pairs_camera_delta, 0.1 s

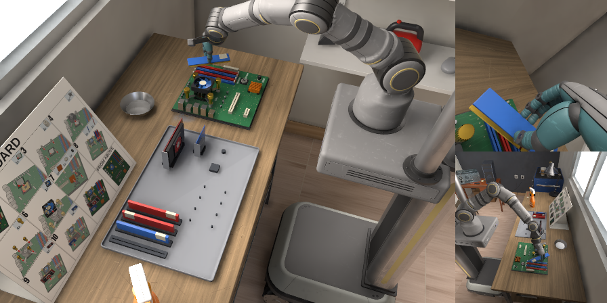R -59 -299 1346, -4 65 76, -17 -75 63, 17, tips 13 24 104, 20 53 106, 6 54 106. Base. Camera 926, 3 -65 -76

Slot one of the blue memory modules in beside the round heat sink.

position x=-2 y=+12 z=-16 rotation rx=-4.6 ry=+5.7 rz=+7.2 grip=-15 thumb thumb_x=+1 thumb_y=+8 thumb_z=-2 index index_x=-1 index_y=-4 index_z=-1 middle middle_x=-1 middle_y=-4 middle_z=-2 | base forward=+0 left=+0 turn_left=+0.0
